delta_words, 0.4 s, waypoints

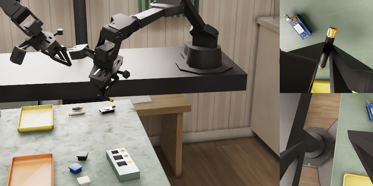R -241 388 1281, 53 80 29, 51 -3 -86, 52. L -107 451 1145, -15 96 24, -35 18 -92, 7. Camera 1331, 0 36 93, 100 1 0

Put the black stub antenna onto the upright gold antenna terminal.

R right 63 down 37 near 32 ccw 1 tipright 1 L right 31 up 30 away 17 tipaway 16 cw 9 tipleft 23 close 4
